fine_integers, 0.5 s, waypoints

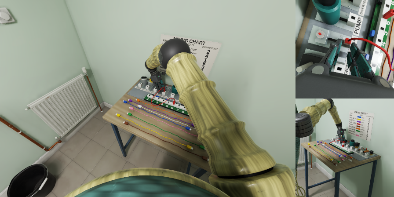R 914 -91 51, -21 -43 -88, -90 43 1, 26. Base. Camera 133 2 684, 72 2 -69, 3 -100 0
91358,-9054,5053,14464,-22780,3577,2624,0,0,0

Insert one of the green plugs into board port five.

91829,-8066,7210,14451,-22766,3560,2603,-1,0,-1
